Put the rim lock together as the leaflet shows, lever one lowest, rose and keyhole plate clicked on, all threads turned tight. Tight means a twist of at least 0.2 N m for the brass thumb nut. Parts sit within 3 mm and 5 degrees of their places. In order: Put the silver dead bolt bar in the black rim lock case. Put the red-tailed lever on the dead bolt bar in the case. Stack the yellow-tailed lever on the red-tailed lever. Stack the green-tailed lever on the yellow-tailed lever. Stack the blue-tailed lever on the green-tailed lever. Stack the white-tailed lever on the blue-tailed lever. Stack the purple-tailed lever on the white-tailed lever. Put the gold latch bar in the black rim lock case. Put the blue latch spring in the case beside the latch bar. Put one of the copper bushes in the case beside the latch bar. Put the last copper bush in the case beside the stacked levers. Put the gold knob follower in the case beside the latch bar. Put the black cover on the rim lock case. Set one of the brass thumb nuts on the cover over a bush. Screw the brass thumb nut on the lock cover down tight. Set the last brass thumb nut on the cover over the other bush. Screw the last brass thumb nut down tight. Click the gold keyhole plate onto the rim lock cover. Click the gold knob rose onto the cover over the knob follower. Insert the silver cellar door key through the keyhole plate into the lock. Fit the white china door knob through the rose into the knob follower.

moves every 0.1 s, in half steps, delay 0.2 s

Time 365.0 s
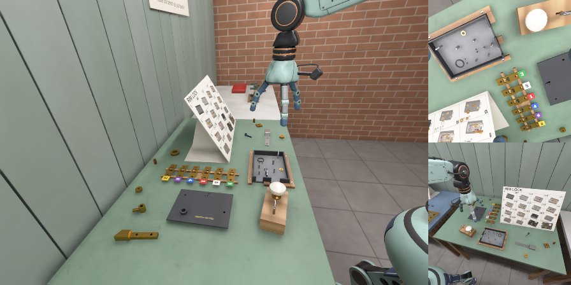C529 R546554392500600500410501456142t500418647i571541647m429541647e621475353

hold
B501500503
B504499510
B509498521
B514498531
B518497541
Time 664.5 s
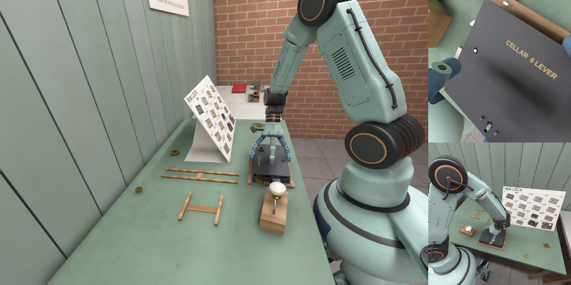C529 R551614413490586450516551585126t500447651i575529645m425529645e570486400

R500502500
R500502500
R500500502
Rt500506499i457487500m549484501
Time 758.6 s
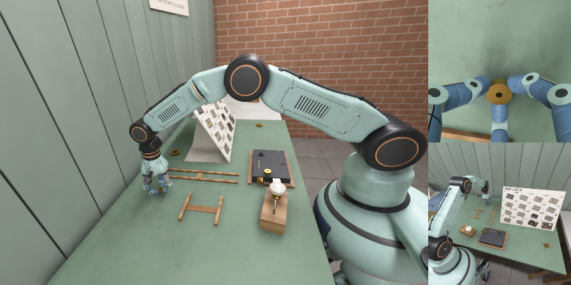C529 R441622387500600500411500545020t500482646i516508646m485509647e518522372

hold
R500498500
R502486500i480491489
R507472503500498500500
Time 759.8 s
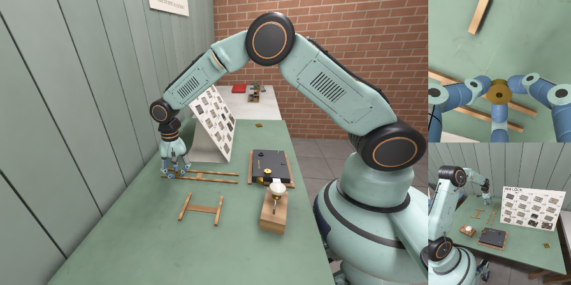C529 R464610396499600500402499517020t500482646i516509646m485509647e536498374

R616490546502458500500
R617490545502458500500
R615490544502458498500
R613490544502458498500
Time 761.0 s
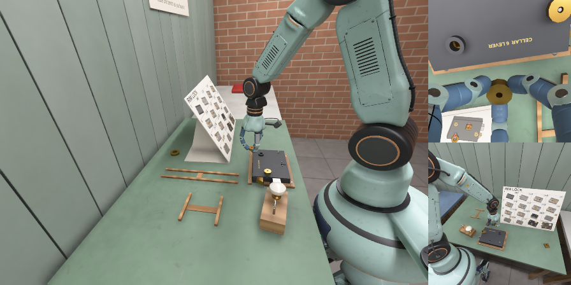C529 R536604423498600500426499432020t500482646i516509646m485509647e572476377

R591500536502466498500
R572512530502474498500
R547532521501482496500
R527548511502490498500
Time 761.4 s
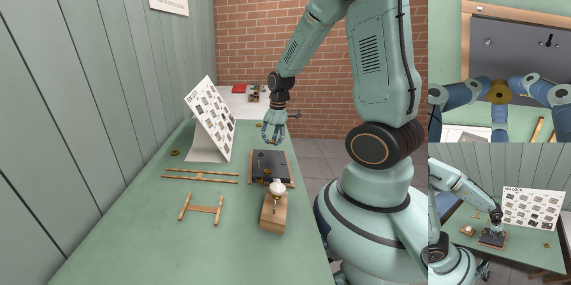C529 R559602431498600500449499414020t500482646i516509646m485509647e579474377

R511546506
R503532504
R500516500
hold
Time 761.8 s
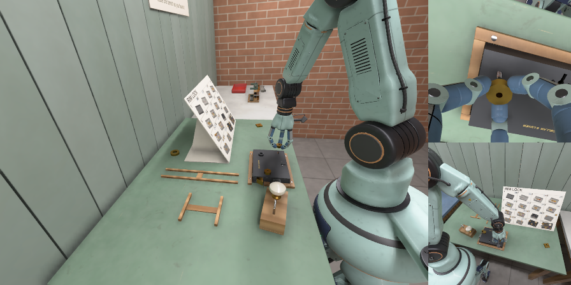C529 R566611434498600501457500410020t500482646i516509646m485509647e578477385

Ri481491490m521487487
hold
R498502500
R500506500500500498500
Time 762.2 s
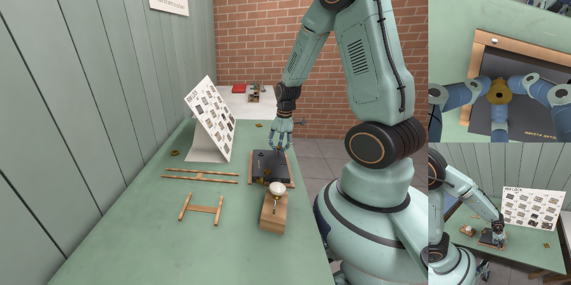C529 R566613434499600501457500410020t500482646i516509646m485509647e577478387

R500512500
R500512500t500510495i487495494m516491491
R500512500
R500512500
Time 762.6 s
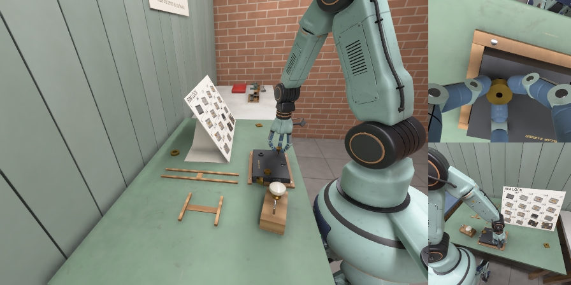C529 R566615434500600501457500410020t500482646i516509646m485509647e576479388

R500514500
hold
Rt500511495i485493493m517490490
Rt500513494i483492491m519489488
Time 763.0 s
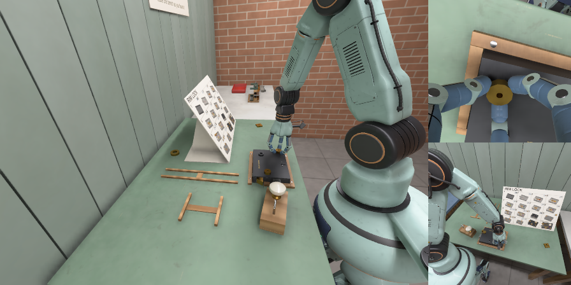C529 R566617434500600501457500410020t500482646i516509646m485509647e575480391

Rt500514494i482491490m521488487
R502502500502508500500t500515493i481490489m522488486
R500502500500546500500
R500502500500588500500
R500502500500608500500
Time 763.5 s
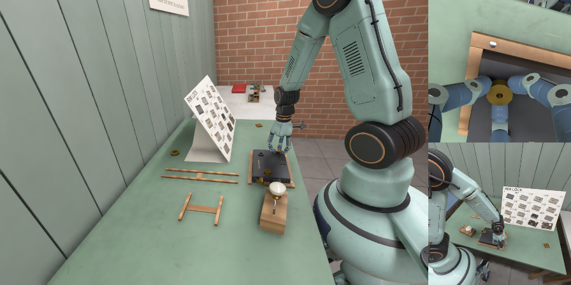C529 R566617434500600501444501417020t500482646i516508646m485509646e575480390

R500500500500612500500
R500500500500614500500i480492490m520487487
R500500498500614500500
R500500500500612500500
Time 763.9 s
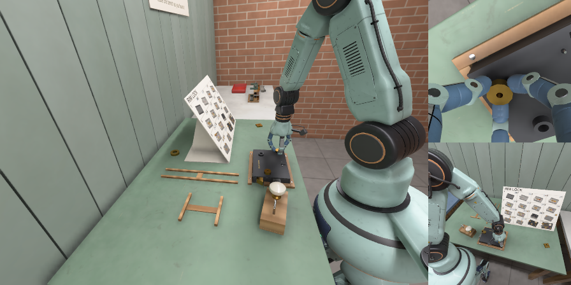C529 R566617434501600501404501473020t500482646i516508646m485510646e575480390

R498500500498612500500
R498500500498610500500
R498500500500610500500
R498500500500610500500
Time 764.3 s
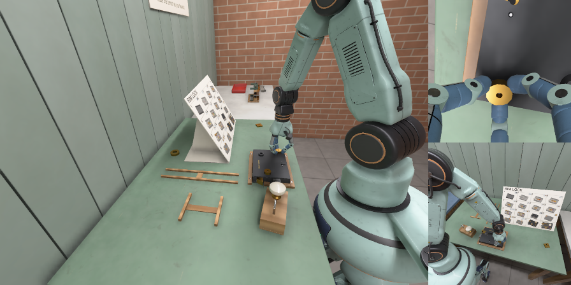C529 R566617434501600500416501554020t500482646i516509646m485509646e575480391

R498500500500610500500
R498500500500612500500
R498500502500610500500
R498500502500612500500
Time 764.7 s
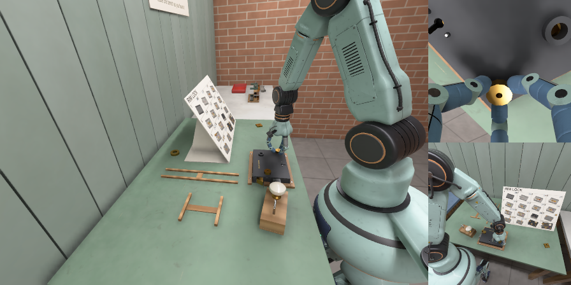C529 R566617434501600499483501599020t500482646i515509646m484509646e575480391

R498500502500610500500
R500500502500612500500
R500500502500612500500
R500500502502610500500
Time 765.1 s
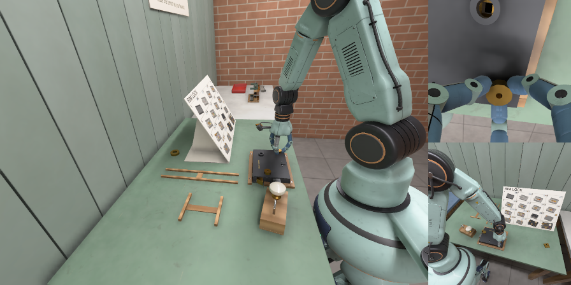C529 R566617435500600498570501571020t500482646i515509646m484509646e575480392

R500500502502612500500
R500500502500612500500
R500500502500612500500
R500500502500612500500
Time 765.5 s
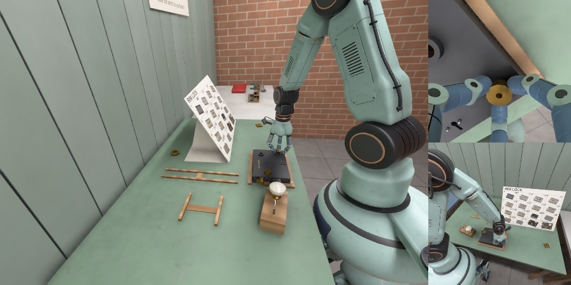C529 R566617435499600499600501497020t500482646i515509646m484509646e575480391

R500500500500610500500
R500500500500612500500
R500500500500604500500t499511495i486493493m517490490
R500500500500564500500t500504499i495498498m506496498
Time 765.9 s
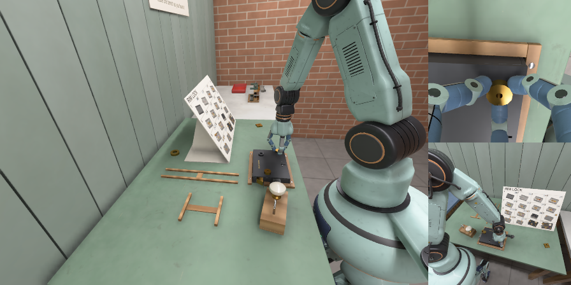C529 R566617435499600500572501430020t500482646i515509646m484509646e575480391

R500500502500522500500t500499500i501500500m499500500
Rt500497500i502501500m497501500
Rt500495500i503502500m496502500
hold
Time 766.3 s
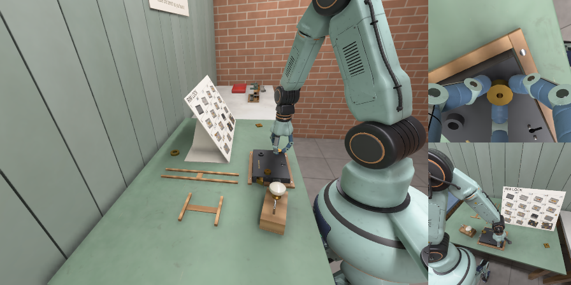C529 R566617435499600500540501408024t500480646i517510647m482511647e576480391

Rt500499500
Rt500499500i502501500
R500500498500494500500
R500500498502456500500
R500500500502414500500t500499500i501500500
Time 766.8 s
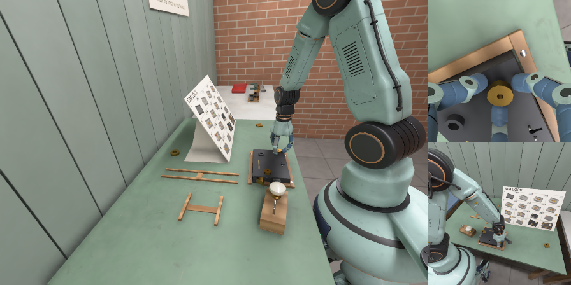C529 R566617435499600500540501408030t500477646i519512647m479512647e575480391

R500500500502392500500
R500500500502390498500
R500500500502392498500
R500500500500392500500
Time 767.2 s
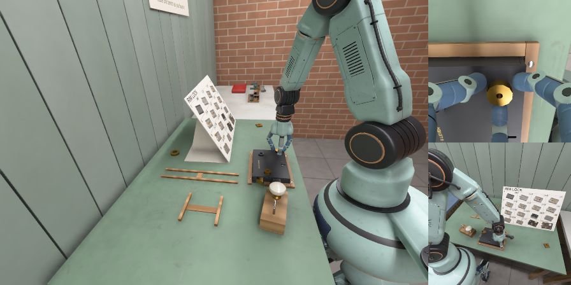C529 R566617435499600501587501451032t500476646i521512647m479512647e575480391

R500500500500392500500
R500500500500390500500
R500500500500390498500
R500500500500390498500
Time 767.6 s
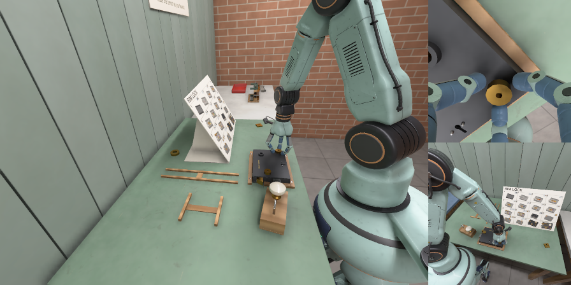C529 R566617435499600501598501519032t500476646i521512647m479512647e575480391

R498500500500390500500
R500500500500390500500
R500500500500390500500
R500500500500390500500
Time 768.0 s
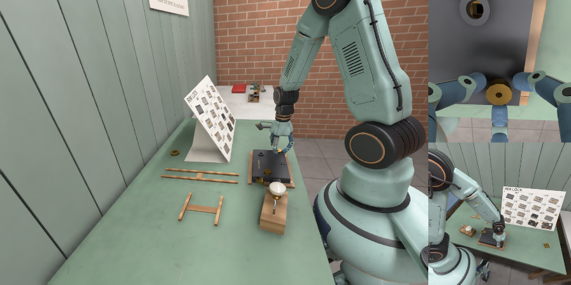C529 R566617435500600500544500590032t500476646i521512647m479512647e575480391

R500500500500390500500
R500500500500390500500
R500500500500390500500
R500500500500390500500
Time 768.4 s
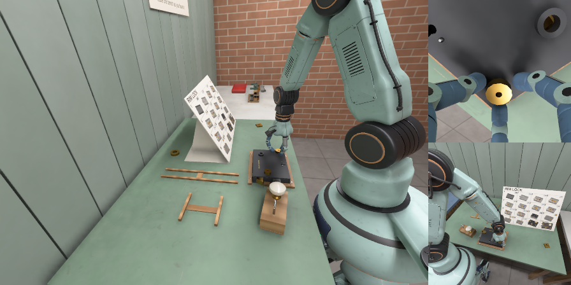C529 R566617435500600500464500593032t500476646i521512647m479512647e575480391

R500500500500392500500
R500500500500390500500
R500500500500390500500
R500500500500390500500
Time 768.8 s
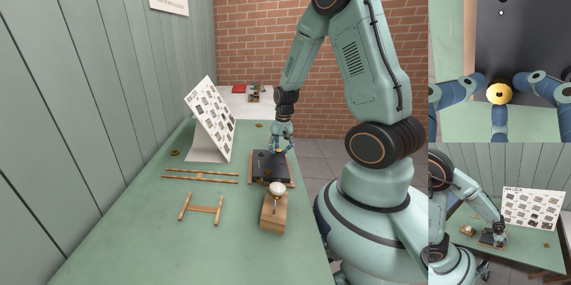C529 R566617435500600500411500546032t500476646i521512647m479512647e575480391

R500500500500390500500
R500500500500392500500
R500500500502392500500
R500500500502392500500
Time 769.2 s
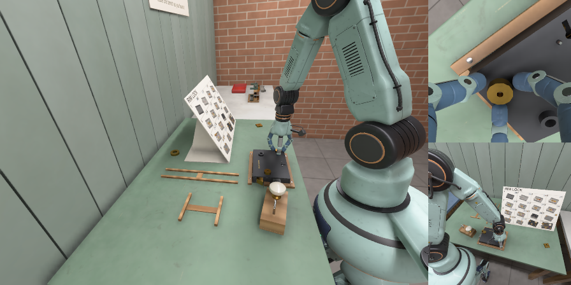C529 R566617435500600499406500466032t500476646i521512647m479512647e575480391

R500500500500390500500
R500500500500396500500
R500500500500438500500
R500500500500478500500
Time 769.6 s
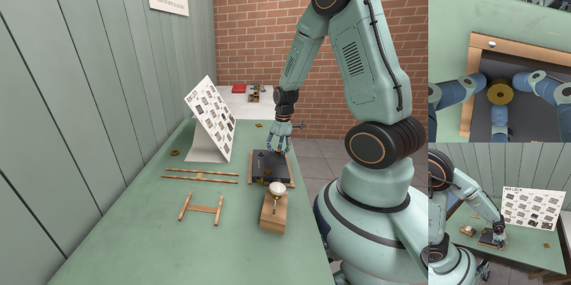C529 R566617435500600500471500404032t500476646i521512647m479512647e575480391

hold
hold
Rt500504500i495497500m506497499
hold
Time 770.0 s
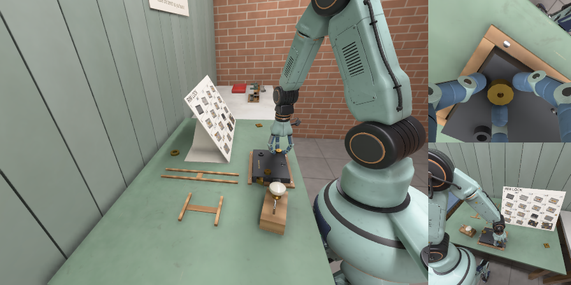C529 R566617435500600500489500401032t500476646i521512647m479512647e575480391

Rt500504501i495497500m505497500
Rt500504500i495497500m500499500
Rt500505500i499500499m500500499
R500500500t500502499i497498498m503498498
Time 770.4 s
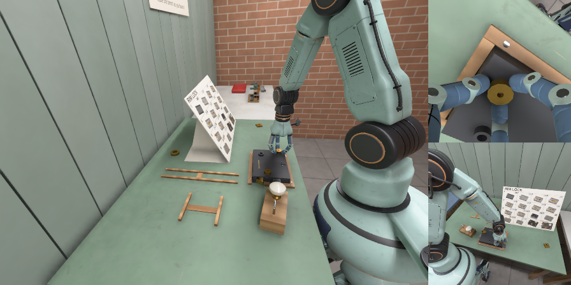C529 R566617435500600500489500401024t500480647i517510647m483510647e575480391

Rt500507497i490494495m512494495
Rt500512494i482490491m518490491
R500500500500508500500i483491491m516491492
R500498500500546500500
R502498498502586500500t500511495
R502498498502604500500i483491491m516492492
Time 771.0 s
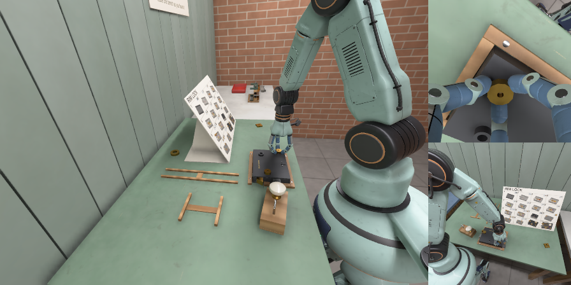C529 R566617435500600500486500401020t500482646i516509647m484509646e575480391

R500498500500608500500t500513493i481490489m518491490
R500498500498610500500t500515493i479489488m520490489
R500498500500608500500t500516492i478488487m521490488
R500498498500610500500
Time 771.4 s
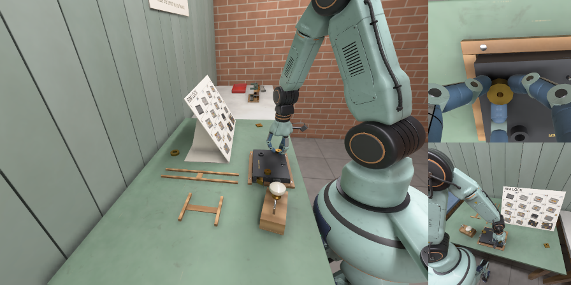C529 R566617435501600500418501442020t500482646i516509647m484508646e575480391

R500498498500610500500
R500498500500608500500
R500498500500610500500
R500498500500610500500
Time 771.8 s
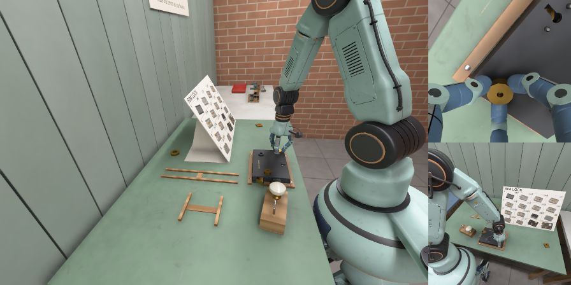C529 R566617434501600500402501521020t500482646i516509647m485508646e575480391

R500498500500610500500
R500498500500610502500
R500498500500608502500
R498498500500610500500
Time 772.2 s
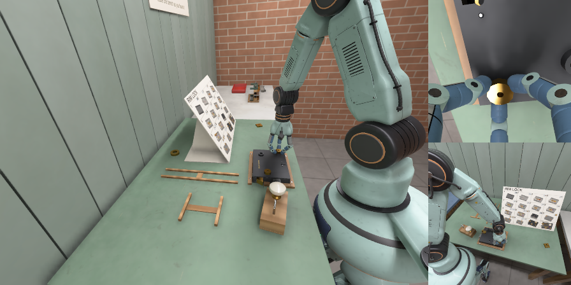C529 R566617434501600500440501580020t500482646i516508647m485508646e575480391

R498498500500610500500
R500498500500610500500
R500498500500610500500
R500498500500610500500
